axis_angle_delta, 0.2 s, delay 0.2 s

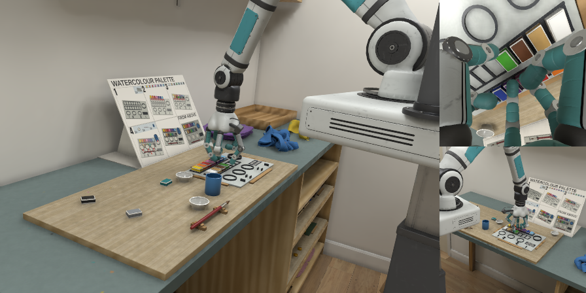R 534 -4 56, 1 0 -100, 98 21 1, 35, tips 0 -41 147, 26 -8 108, 10 14 147, -11 14 147, -26 -8 109. Base. Camera -186 875 406, 62 -74 -27, -75 -65 9

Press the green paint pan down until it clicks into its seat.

position: 2.6 0.5 -0.7; rotation: 0.30 -0.94 0.14 3.3; gripper: 3.5; thumb: 0.0 -0.1 0.0; index: 0.0 0.0 0.0; middle: 0.0 0.0 0.0; ring: 0.1 0.0 0.0; little: 0.0 0.0 0.0
base: 0.0 0.0 0.0
